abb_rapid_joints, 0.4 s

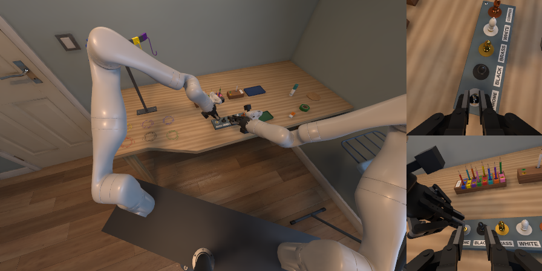R joints -13 59 -52 117 3 -35 30, 606 18 117, 59 68 -43, 64 -72 -26, 30. L joints -14 48 -46 100 55 23 -18, 628 119 71, 38 -33 -87, -67 -75 -1, 13. Camera 14 21 717, 57 17 -81, 29 -96 0
T_ROB_R: MoveAbsJ [-13.1,58.6,-51.7,116.8,3.2,-34.6,30.2], vmax, fine, tool0;
T_ROB_R: g_MoveTo 30.0;
T_ROB_L: MoveAbsJ [-14.4,47.8,-45.9,99.7,54.7,22.5,-18.2], vmax, fine, tool0;
T_ROB_L: g_MoveTo 12.7;

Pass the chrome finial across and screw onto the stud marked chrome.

T_ROB_L: MoveAbsJ [-14.1,48.0,-45.0,100.2,55.2,21.1,-18.8], vmax, fine, tool0;
T_ROB_L: g_MoveTo 0.0;
